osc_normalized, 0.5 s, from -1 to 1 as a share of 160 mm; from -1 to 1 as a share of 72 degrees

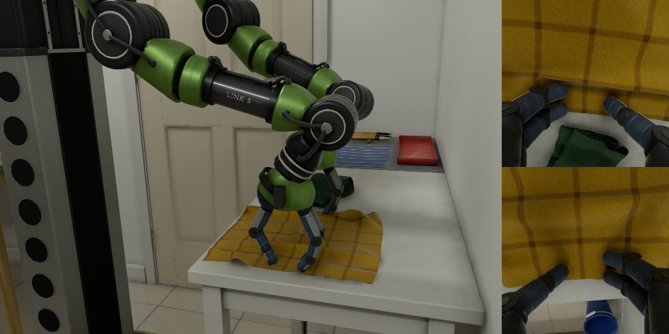R 495 -209 817, 1 0 -100, 100 0 1, 35, tips 0 -26 145, 12 26 147, -12 26 147. L 495 27 817, 1 0 -100, -100 -1 -1, 36, tips 0 27 145, 12 -26 146, -12 -26 147. Base. Camera 659 -854 1154, -31 91 -27, 95 32 -4

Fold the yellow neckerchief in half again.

[-0.002, 0.000, 0.001, 0.000, 0.000, 0.000, 0.59, 0.000, 0.031, -0.002, 0.000, -0.031, -0.001, 0.000, -0.031, -0.001, 0.000, 0.000, 0.000, 0.000, 0.000, 0.000, 0.55, 0.000, -0.030, -0.004, 0.000, 0.027, -0.002, 0.000, 0.037, -0.001, 0.000, 0.000, 0.000]
